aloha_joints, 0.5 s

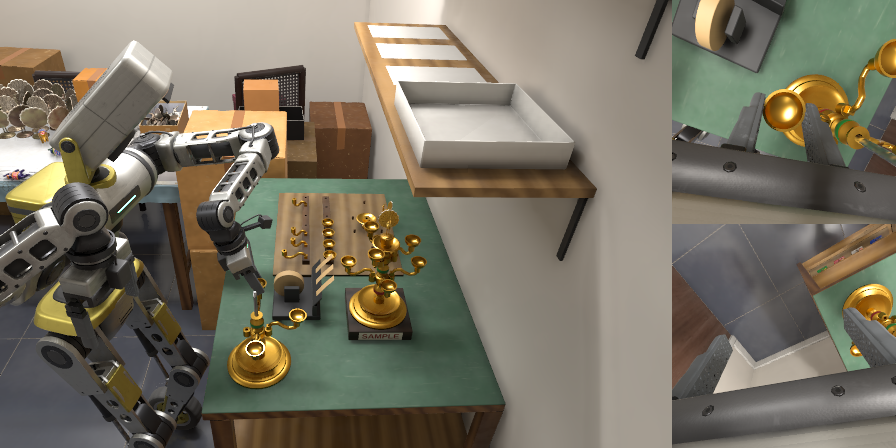R joints 156 73 -115 118 -54 115 -131, 280 -319 348, 0 0 -100, 0 100 0, 110. L joints 103 9 -96 104 -98 93 121, 414 -10 174, 35 13 -93, 45 -89 5, 37. Torso joints 429. Base. Camera 735 -818 966, -14 80 -58, 98 21 5
[1.794, 0.164, -1.668, 1.816, -1.715, 1.615, 2.117, 0.34, 2.722, 1.277, -2.002, 2.062, -0.948, 2.010, -2.286, 1.00, 0.429, 0.000, 0.000, 0.000]

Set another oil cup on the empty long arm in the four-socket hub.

[1.775, 0.163, -1.688, 1.821, -1.739, 1.599, 2.128, 0.00, 2.722, 1.277, -2.002, 2.062, -0.948, 2.010, -2.285, 1.00, 0.429, 0.000, 0.000, 0.000]
